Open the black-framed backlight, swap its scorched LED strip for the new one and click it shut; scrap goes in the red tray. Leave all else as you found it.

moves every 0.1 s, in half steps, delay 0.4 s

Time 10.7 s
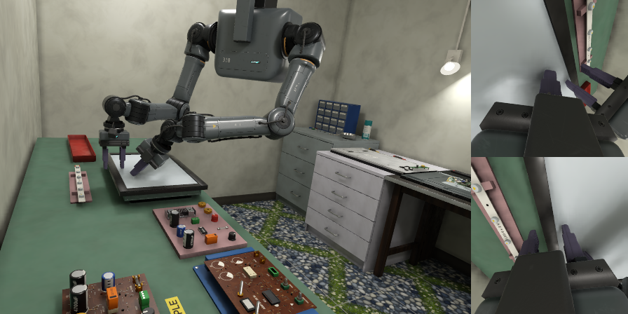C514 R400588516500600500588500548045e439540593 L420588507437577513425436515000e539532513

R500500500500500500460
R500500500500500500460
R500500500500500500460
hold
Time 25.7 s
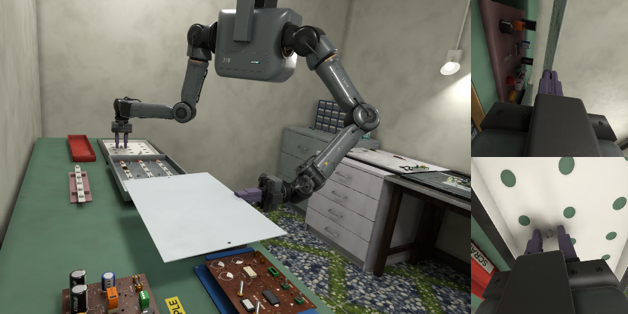C514 R360602645500600500588500548030e443543619 L509577450412500452500400500002e612523521

R518456448
R530474422
R538486406
R538488401
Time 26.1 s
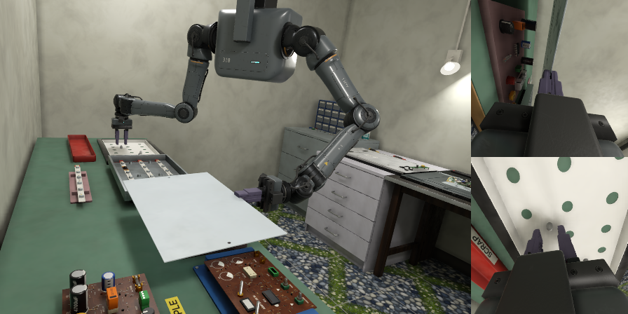C514 R361595643500600500588500548030e444543623 L509577450412500452500400500002e612523521

R535486402498500499500
R535486402
R535486402
R537488403
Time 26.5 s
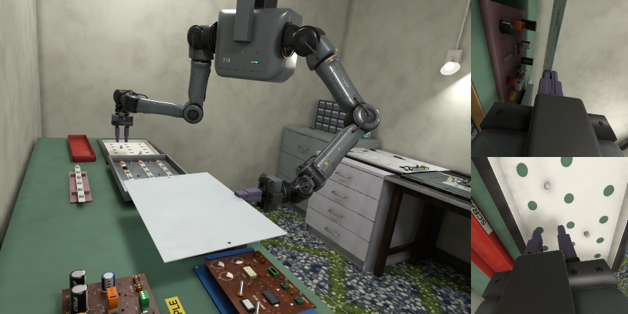C514 R368590626500600500588500548030e452543628 L509577450412500452500400500002e612523521

R537490403
R537492403
R537492403
R540494402
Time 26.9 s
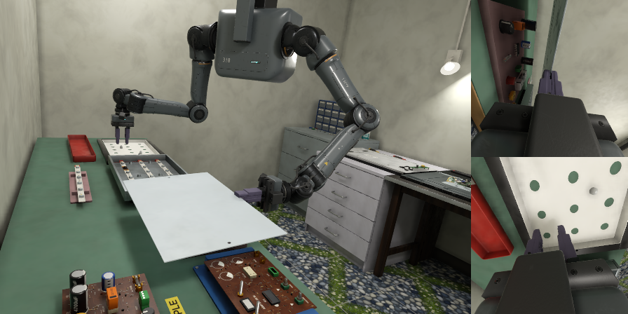C514 R376586604500600500588500548030e455543633 L509577450412500452500400500002e612523521

R540496402
R540498402
R540500402
R541500403
